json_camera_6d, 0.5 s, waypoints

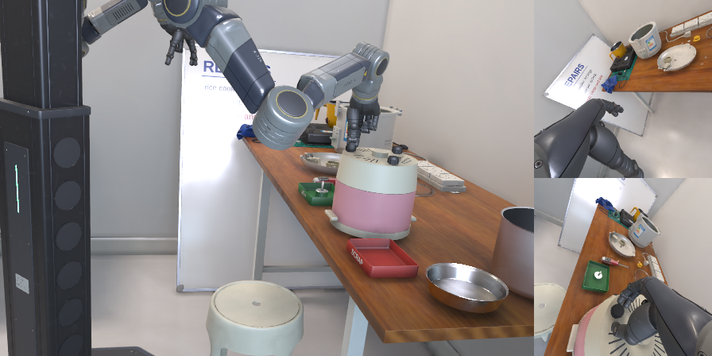R 215 -88 1254, -9 96 27, 22 -25 94, 33, tips 15 23 125, 24 71 125, 7 71 125, -10 40 66, -22 39 60. L -274 -371 1593, -9 96 28, -55 18 -81, 96, tips 15 12 123, 23 -106 124, 6 -106 125, -10 -40 66, -21 -39 60. Base. Camera 460, 9 -96 -28
{"right": {"position": [0.215, -0.088, 1.254], "rotation": [-0.971, -0.141, 0.191, 0.221, -0.246, 0.944], "gripper": 0.033, "thumb": [0.015, 0.023, 0.125], "index": [0.024, 0.071, 0.125], "middle": [0.007, 0.071, 0.125], "ring": [-0.010, 0.040, 0.066], "little": [-0.022, 0.039, 0.060]}, "left": {"position": [-0.274, -0.371, 1.593], "rotation": [0.830, 0.225, -0.511, -0.551, 0.183, -0.814], "gripper": 0.096, "thumb": [0.015, 0.012, 0.123], "index": [0.023, -0.106, 0.124], "middle": [0.006, -0.106, 0.125], "ring": [-0.010, -0.040, 0.066], "little": [-0.021, -0.039, 0.060]}, "base": [0.000, 0.000, 0.000]}

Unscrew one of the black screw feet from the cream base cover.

{"right": {"position": [0.214, -0.089, 1.256], "rotation": [-0.246, -0.286, 0.926, 0.965, 0.017, 0.261], "gripper": 0.032, "thumb": [0.015, 0.023, 0.124], "index": [0.024, 0.070, 0.125], "middle": [0.006, 0.071, 0.126], "ring": [-0.010, 0.041, 0.067], "little": [-0.021, 0.039, 0.060]}, "left": {"position": [-0.274, -0.371, 1.593], "rotation": [0.830, 0.225, -0.511, -0.551, 0.184, -0.814], "gripper": 0.096, "thumb": [0.015, 0.012, 0.123], "index": [0.023, -0.106, 0.124], "middle": [0.006, -0.106, 0.125], "ring": [-0.010, -0.041, 0.066], "little": [-0.021, -0.039, 0.060]}, "base": [0.000, 0.000, 0.000]}
